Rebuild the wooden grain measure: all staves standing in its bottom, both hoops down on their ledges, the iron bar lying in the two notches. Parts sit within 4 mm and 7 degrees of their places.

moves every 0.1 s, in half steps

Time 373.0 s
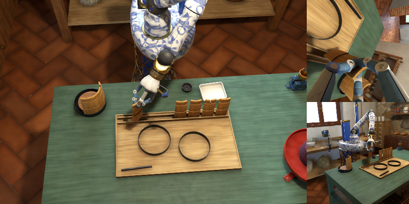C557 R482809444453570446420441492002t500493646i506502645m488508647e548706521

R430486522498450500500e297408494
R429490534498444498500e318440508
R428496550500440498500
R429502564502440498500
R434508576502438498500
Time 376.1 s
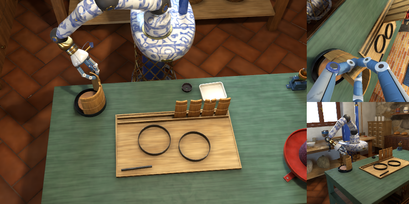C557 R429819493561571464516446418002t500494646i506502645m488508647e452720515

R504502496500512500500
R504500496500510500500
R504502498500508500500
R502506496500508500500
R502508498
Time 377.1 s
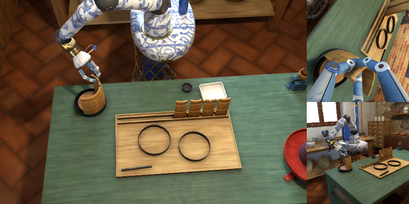C557 R430823492558571459508445417002t500494646i506502645m488508647e452721514

R500510500
R500512500
R500512500
R500510500
R500508500
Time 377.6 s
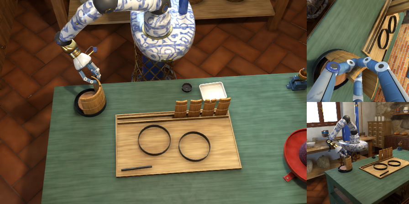C557 R430826491558571459508445417002t500494646i506502645m488508647e450723514

R500506502
R500504502
Rm522486485
Rt500515491
R500500500
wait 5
R500500498t500509495i489495493m513492493
Rt500501500i499499500m501499500
R500498498t500499500i501500500m499500500
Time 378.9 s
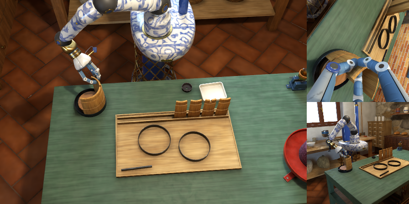C557 R429826492558571459508445417003t500493646i507503645m487508647e450723514

R500496498t500498500i501501500m499501500
R502484498t500498499i501501499m499501499
R502468500t500498499i502502499m498501499
R504462500500498500500t500491500i507505500m494503499
R510468497500496500500t500487501i511507502m491504500
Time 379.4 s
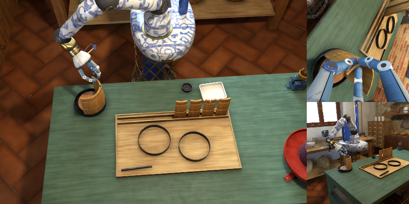C557 R430820491558571460509446417012t500488646i510505645m484510646e452720514

R531478487498490500500m494503500
R558486477498482500500i506504501m498500500
R585492466498478500500m501499500
R603494459496476500500m502499500
R613496458496474500500i501501500
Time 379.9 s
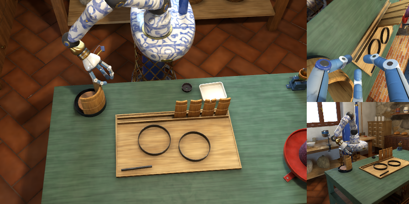C557 R447817485563571468522444420030t500477647i519511646m479512647e463713511

R617496456496474500500
R616496454496476500500
R616494454496474500500
R615492456496474500500
R615492456496474500500
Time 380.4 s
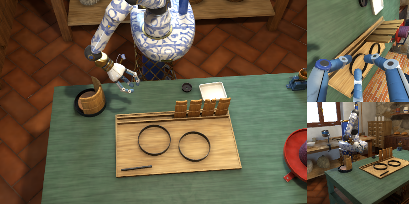C557 R479816473568571481541441430030t500477647i520511646m480512647e480706508

R615490456496474498500
R615488456496474498500
R615488456496474500500
R613490458496472498500
R599492461496474498500
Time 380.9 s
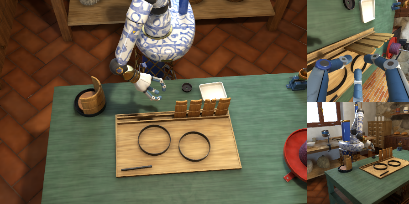C557 R511813462571570497557439444030t500477647i520511646m480512647e495705505

R584496469496478498500
R560500479496482498500
R539504487498488498500
R519504492
hold
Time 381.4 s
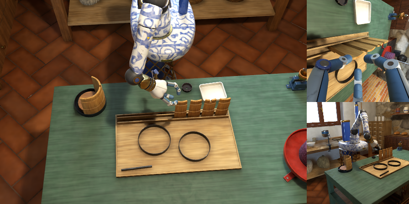C557 R525813457572569506564438454030t500477647i520511646m480512647e501707502

hold
hold
hold
hold
R506502499
R514508501
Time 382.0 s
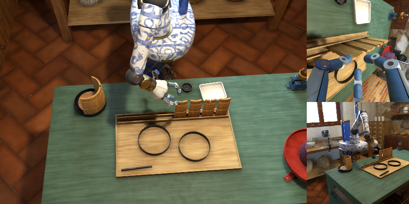C557 R526813457572569505563437454030t500477647i520511646m480512647e501707502

R522518500
R526528502
R524534502
R522536502t500503500i498499500m502498500
R516530501t500506500i496498500m504497500
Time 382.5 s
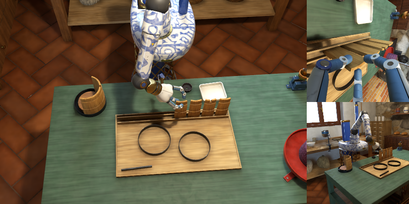C557 R533822457572569505563438454028t500479647i519511646m481511647e503711498

R508520501
Rt500506500i496498500m504498500
R500502500t500506500i496498500m504498500
Rt500506500i496498500m504498500
Rt500506500i496498500m505497500
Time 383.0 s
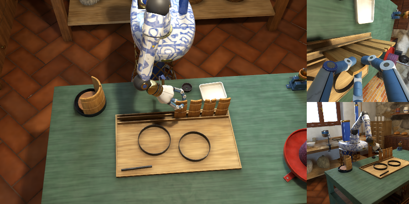C557 R533824457572569505563437454013t500488647i514508647m486508647e504713497

Rt500506500i496498500m505497500
Rt500501499i496498500m500500499
Ri495497500m500500499
Rt500499499i495497500
Ri495497500
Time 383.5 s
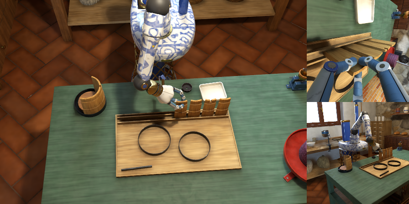C557 R533823457572569505563437454009t500489647i509504647m486508647e504713497

Ri494497499
Rt500504498i494497496m506496497
Rt500510495i487494491m515492492
R500496500t500516491i481490485m522488486
R500482500t500515491i480490485m522488486
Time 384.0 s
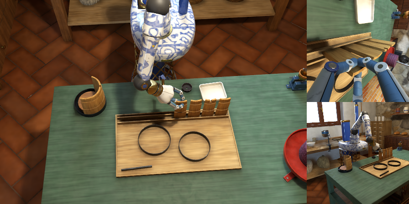C557 R533823457572569505563438454003t500492645i506502646m487507646e504712497

R500468500t500515491
R498462502t500514492
R490466501
R470478503500500500500
R446488505500504500500
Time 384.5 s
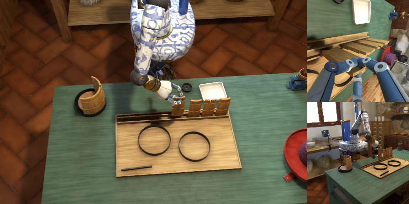C557 R529815457572569505563438454003t500492645i506502645m487507646e503708501

R420496505500510500500
R398500503500514500500
R385500498500518500500
R377500493500520500500
R377500491500520500500
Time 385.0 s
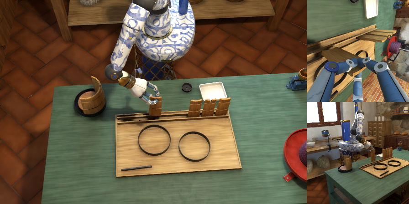C557 R500815456572569493555437445003t500492645i506502645m488507646e491709501

R377498489500518500500
R376496487500518500500
R376496487500520500500
R376496487500522500500e436530504
R378496487500522502500e434532506
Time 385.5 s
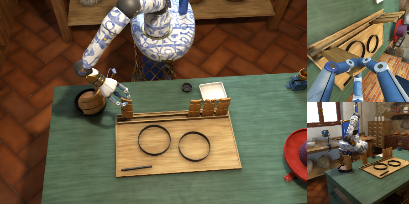C557 R466814452570569481544438436003t500492645i506502645m488507646e475717500

R378494487500520502500
R377494489500522500500
R377496491498524500500
R377496495498526500500
R378498501498528502500
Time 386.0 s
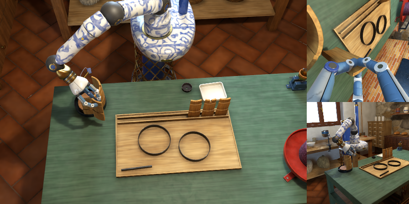C557 R432813450564569467530438428003t500492645i506502645m488507646e458729503

R378500509500530502500
R388506526500532500500
R402512545498534500500
R431516556498532500500
R461518560498526502500
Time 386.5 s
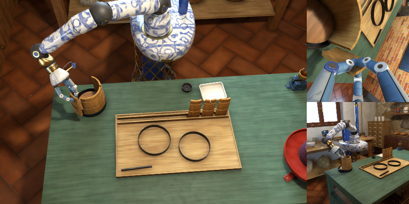C557 R407816460552569450508438422003t500492645i506502645m488507646e444736511

R484516550500514502500
R495510537500506500500
R500506518
R501502506
hold
hold
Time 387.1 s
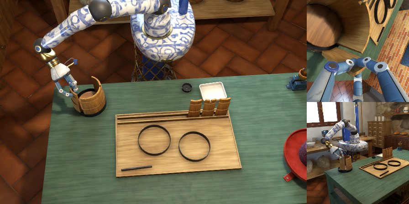C557 R406818466550569447505437422003t500492645i506502645m488507646e443734514

hold
R504500498500496500500
R504500498502494500500
R506502497502492500500
R506502497500492498500
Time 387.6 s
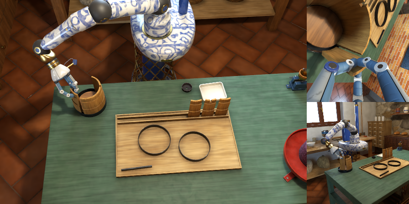C557 R407818465552570451509438422003t500492645i506502645m488507646e443735513

R506500495500492498500
R506502497500490498500
R508502497500490500500
R504504498500492500500
R502506498
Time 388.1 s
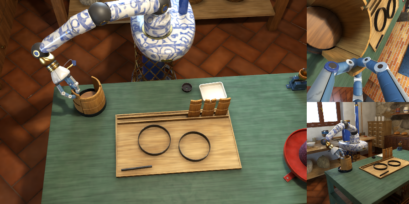C557 R408819465556569455514438423003t500492645i506502645m488507646e442738512

R502508500
R502510500
R500510500
R500510500
R500510500
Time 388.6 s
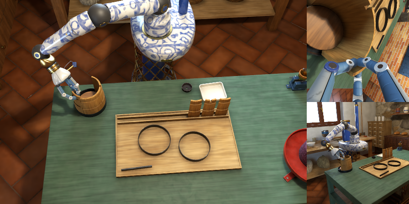C557 R408822465557569455514438423003t500492645i506502645m488507646e442740512

R500510500
R500510500
R500510500
R500510500
R500510500
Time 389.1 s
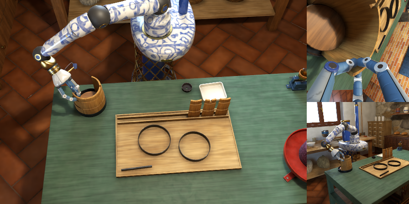C557 R408825465557569455514438423003t500492645i506502645m488507646e441742512

R500508500t500515491
R500506500
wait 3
Rt500507496i490495493m511494494
R500500498t500499500i499500500m501500500
Ri501500500m499500500
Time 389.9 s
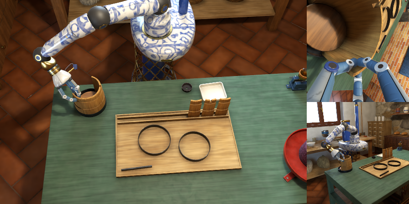C557 R408826465557569455514438423004t500492645i506502646m487508646e441743512

R500496498t500499500i501501500m499501500
R500484500t500498500i502501500m499501500
R502468500m498501499
R504462500500498500500t500491500i510506500m493504499
R512466499500496500500t500489501i511508501m492504500
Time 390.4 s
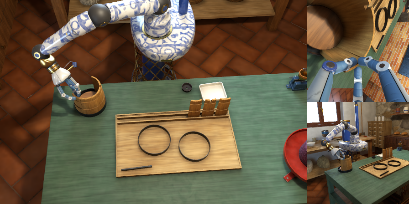C557 R409821464557569455514438423012t500488646i510504646m484510646e442739512

R532472497500490500500t500490501m494503501
R560476497500486500500m499500501e529458489
R588478494500482500500i503502500
R608480495500480500500t500499500m502499500
R620484493500478500500
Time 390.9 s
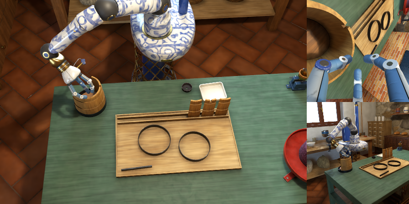C557 R427814464562569462524438426030t500478646i520511647m479512647e453726508

R624488493500480500500
R622490495502480498500
R624492495502480498500
R624494493500482500500
R624496495500482500500
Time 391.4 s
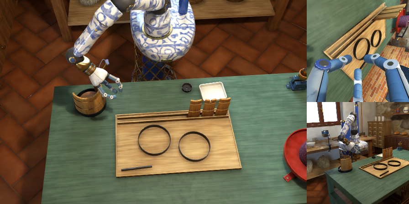C557 R460812462567569473537438431030t500477646i520511647m480512647e471713506

R624496495500482500500
R624496495500482500500
R622498495500482500500
R622498495502480500500
R622498493502480500500
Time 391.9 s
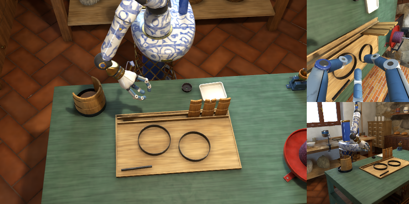C557 R493811462570570485548438438030t500477646i520511647m480512647e488705506

R624500495500482498500
R622500495500482498500
R622500493500482500500
R624498493500480500500
R624498495498480500500
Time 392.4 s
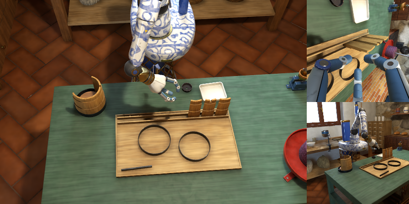C557 R527811461572569498558438447030t500477646i520511647m480512647e502703506

R622500495498480500500
R618500494500480500500
R606500493500480500500
R588502494498482500500
R564504496498486498500e519512488
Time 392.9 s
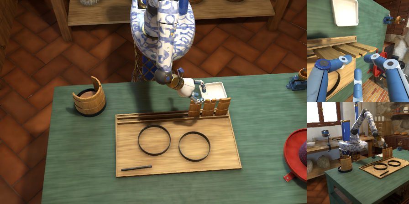C557 R557812460571570511568438460030t500477646i520511647m480512647e515705505

R542504498500492498500
R518502498
hold
hold
hold
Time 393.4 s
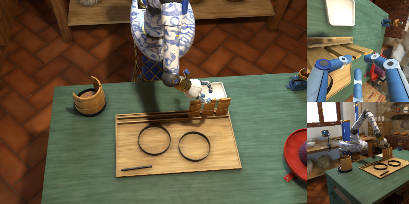C557 R562812459571569514568438462030t500477646i520511647m480512647e516706503

R500500500
hold
R502502500
R508506501
R516516503
R522526504
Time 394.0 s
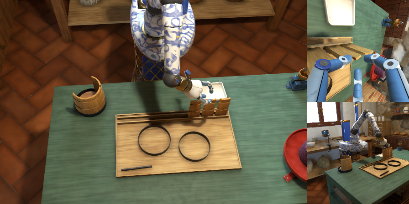C557 R564814460571569513568438462030t500477646i520511647m480512647e517707503

R524534502
R522538502
R516534503t500505500i496498500m505497500
R510524501
R506514501t500505500i495498500m505497500
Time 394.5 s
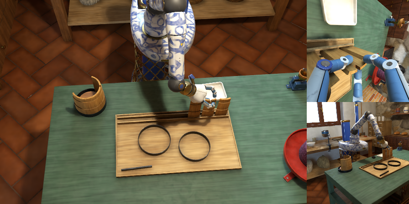C557 R569823460571569514568438462024t500481646i518510647m483510647e519713498

Rt500505500i495497500m505497500
Rt500505500i496497500m505497500
Rt500505500i495497500m505497500
Rt500505500i495497500
Rt500505500i495497500m501499499
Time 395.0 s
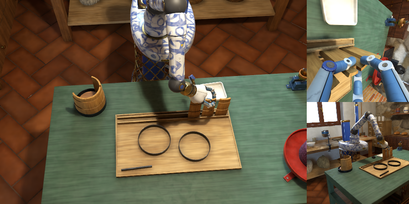C557 R570823460571569513568438462012t500487647i513507647m487507648e520713498

Rt500505500i494497500
Rt500506500i493497499
Rt500506500i493497499
Rt500506497i491496495m511494495
Rt500511492i484492488m519489489
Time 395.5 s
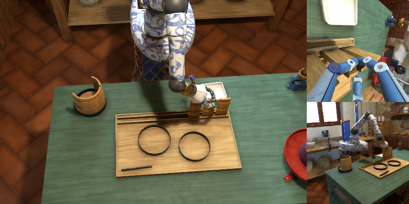C557 R570823460571569513568438462005t500493648i508504648m486508648e520713498

Rt500516488i478488482m525486483
Ri479489484m524486484
R500490500
R500474500t500515491
R500462502
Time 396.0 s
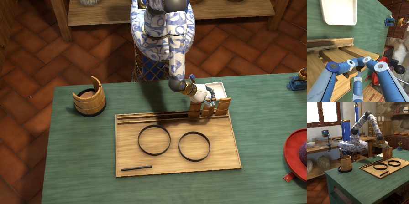C557 R570821460571569513568438462002t500494646i507502646m488507647e520711499

R499458506500498500500
R492456521
R482454546
R464452569
R443452581500500500500i479490485
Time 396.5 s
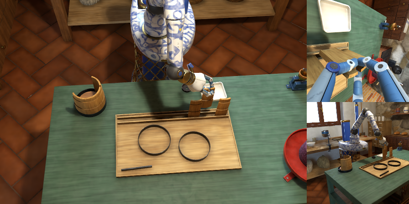C557 R566809469571570514569438463002t500494646i507502646m488507647e517701510

R425456585t500516491
R415460582
R406466576
R400470571
R395474565502502500500
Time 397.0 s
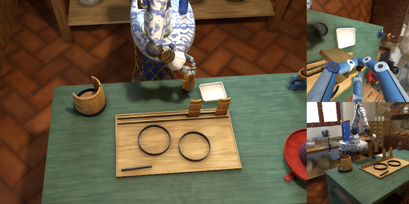C557 R542799490571570512568437462002t500494646i507502646m488507647e506688528

R391478560502510500500t500516490
R388480556502518500500
R386484552502522500500
R384488546502522502500
R379490541502524502500
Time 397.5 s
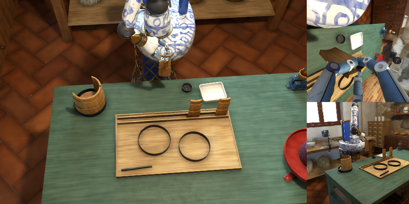C557 R512794504572569501561437451002t500494646i507502646m488507647e497684540

R377492537502526500500
R376496533502526500500
R376500527502528502500
R374502523502530502500
R373504519500532502500
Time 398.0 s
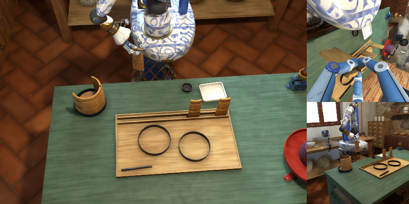C557 R480793512570569482546437437002t500494646i507502646m488507647e486687537

R373508513500534502500m523486485
R372512507502534502500
R374516501502536502500
R375520495500540502500
R374522487500542502500
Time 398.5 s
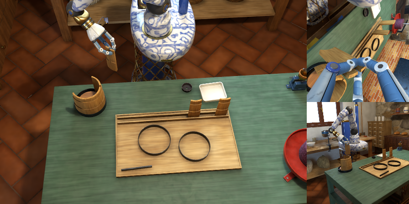C557 R446796512561569461523438425002t500494646i507502646m488507647e467698528

R377528477500542502500
R383532468500544502500
R392538457500548502500
R399542445498552502500
R410548430498554502500
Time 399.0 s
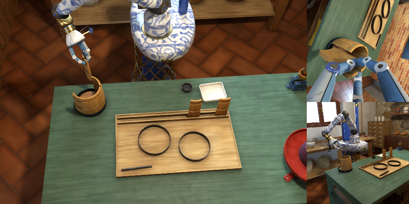C557 R416805502540569440491438422002t500494646i507502646m488507647e453711525

R424552416500554502500
R446548412500552502500
R466542415500546502500
R484530431500538502500
R495520448500528502500
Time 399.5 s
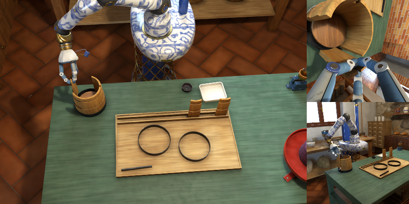C557 R402816480513570429460438432002t500494646i507502646m488507647e453716517

R499510468500516502500
hold
hold
R500500500500502502500m522486485
hold
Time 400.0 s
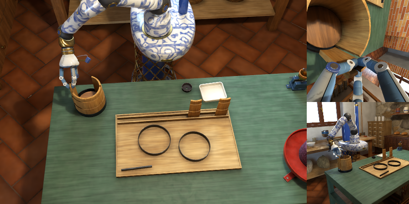C557 R402818476507570429456438435002t500494646i507502646m488507647e455716515

hold
hold
R500500498500496500500
R501502494500494500500
R501504492500492500500
